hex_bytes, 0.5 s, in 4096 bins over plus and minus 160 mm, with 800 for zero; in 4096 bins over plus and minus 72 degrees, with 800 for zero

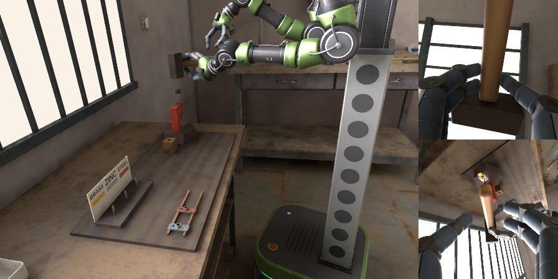R 11 148 1294, -38 78 -51, 74 -8 -67, 40, tips 0 -29 146, 12 28 147, -12 27 146. L -102 194 1162, -70 -9 71, -9 100 4, 20, tips 0 21 144, 12 -15 146, -12 -15 146. Base. Camera 1300, -2 42 91, 100 6 0

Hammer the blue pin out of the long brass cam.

8097F77FC800800800AE8800800800800800800800800800806803808800800800F5B8008008008008008008008008007719EA802
